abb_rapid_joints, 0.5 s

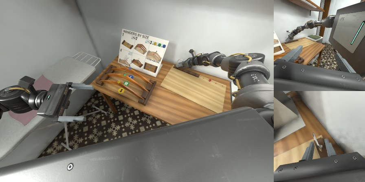R joints 73 52 -112 45 -9 32 -99, 688 -552 50, 62 35 -70, 49 -87 0, 36. L joints 35 63 -31 142 -35 31 -107, 300 131 347, -20 -97 -12, -98 21 -6, 110. Torso joints 782. Base. Camera 118 -15 644, 52 -12 -84, -22 -97 0
T_ROB_R: MoveAbsJ [72.9,52.5,-112.0,45.1,-8.9,32.4,-99.2], vmax, fine, tool0;
T_ROB_R: g_MoveTo 35.8;
T_ROB_L: MoveAbsJ [34.9,62.8,-30.9,142.3,-35.1,31.3,-107.3], vmax, fine, tool0;
T_ROB_L: g_MoveTo 110.0;
Set_torso [782.5];
Set_base [0.0,0.0,0.0];

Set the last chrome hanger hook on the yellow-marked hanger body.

T_ROB_R: MoveAbsJ [72.8,52.4,-112.0,44.8,-8.9,32.6,-99.2], vmax, fine, tool0;
T_ROB_R: g_MoveTo 0.0;
